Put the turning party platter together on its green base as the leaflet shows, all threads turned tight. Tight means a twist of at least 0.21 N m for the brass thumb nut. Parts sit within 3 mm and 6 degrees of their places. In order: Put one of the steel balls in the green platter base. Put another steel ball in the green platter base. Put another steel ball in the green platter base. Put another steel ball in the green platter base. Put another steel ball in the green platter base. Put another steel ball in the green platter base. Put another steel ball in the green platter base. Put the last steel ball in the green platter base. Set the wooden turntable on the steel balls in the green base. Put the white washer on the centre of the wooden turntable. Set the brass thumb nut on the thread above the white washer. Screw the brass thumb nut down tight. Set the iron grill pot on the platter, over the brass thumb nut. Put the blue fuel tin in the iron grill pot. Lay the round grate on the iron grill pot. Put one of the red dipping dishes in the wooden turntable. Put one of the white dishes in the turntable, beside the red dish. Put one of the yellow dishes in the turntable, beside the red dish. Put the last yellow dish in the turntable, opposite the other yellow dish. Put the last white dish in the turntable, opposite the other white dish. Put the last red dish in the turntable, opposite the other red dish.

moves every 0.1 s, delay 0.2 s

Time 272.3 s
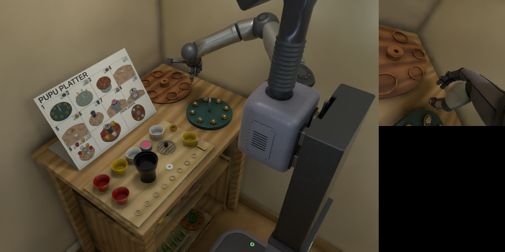C543 R504715563500600500529500596030t512517605i520560605m505561605r491534555e566639528

hold
hold
hold
hold
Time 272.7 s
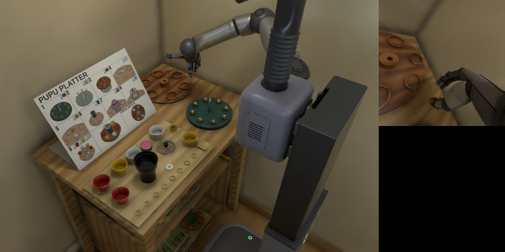C543 R504715565500600500529500596030t512517605i520560605m505561605r491534555e566639531

hold
hold
hold
R490502503500495500500t500496500i500506500m500505500
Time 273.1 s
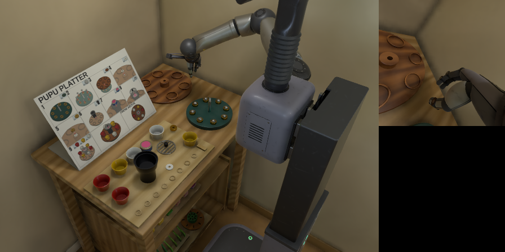C543 R504715565500600500529500596030t512517605i520560605m505561605r491534555e566639531

R480505508500489500500t500487500i500514500m500513500
R469509512500482500500t500486500i500515500m500514500
R463510515500478500500
R461511515500475500500
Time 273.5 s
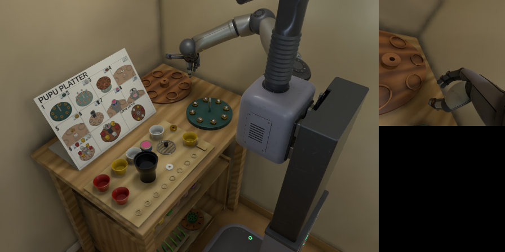C543 R501716567500600500523500597045t512511605i520569605m505569605r491534555e563640530

R461511515501474500500
R461512515501473501500
R461513516501473501500
R460515516500473501500
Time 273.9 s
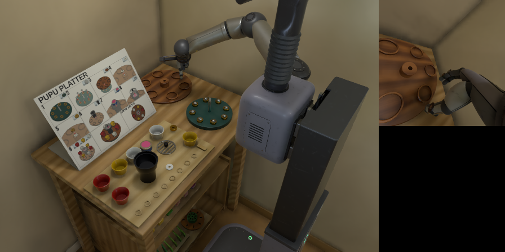C543 R489720572500600500497501600060t512503605i520576605m505575605r491534555e555644529

R461518516501474500500
R468521512501480500500
R477523509501486500500
R487517504
